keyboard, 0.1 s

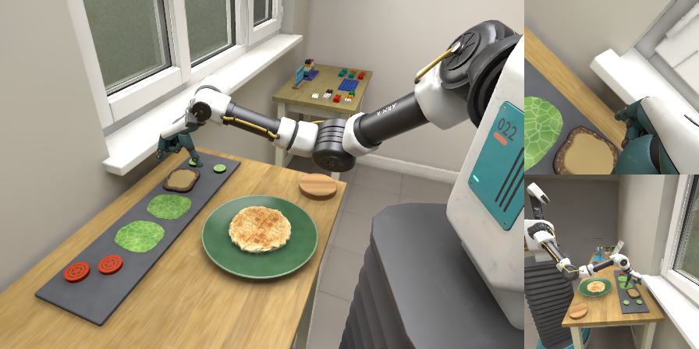R -215 497 776, 0 100 0, -98 0 20, 71, tips 15 -12 123, 15 105 124, 6 44 75, -10 40 66, -21 39 60. Base. Camera 582, 1 57 82, 100 -2 0

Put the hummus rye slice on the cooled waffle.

> f3 x1 thumb 0 3 0 index 0 -3 1
